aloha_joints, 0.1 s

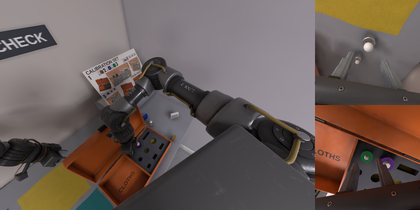R joints 88 -1 -111 111 -71 -9 139, 375 -19 108, 0 0 -100, 88 -47 0, 35. L joints 89 49 -111 107 -54 -5 -99, 503 286 117, 11 -24 -97, 90 44 0, 56. Torso joints 862. Base. Head -30 48. Camera 119 -39 706, 58 -33 -74, -50 -87 0
[1.549, 0.854, -1.944, 1.863, -0.938, -0.083, -1.721, 0.51, 1.539, -0.015, -1.942, 1.944, -1.235, -0.164, 2.431, 0.32, 0.862, 0.000, 0.000, 0.000, -0.522, 0.837]

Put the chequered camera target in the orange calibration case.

[1.549, 0.853, -1.944, 1.860, -0.937, -0.082, -1.723, 0.51, 1.560, -0.006, -1.925, 1.964, -1.247, -0.143, 2.437, 0.32, 0.861, 0.000, 0.000, 0.000, -0.522, 0.837]
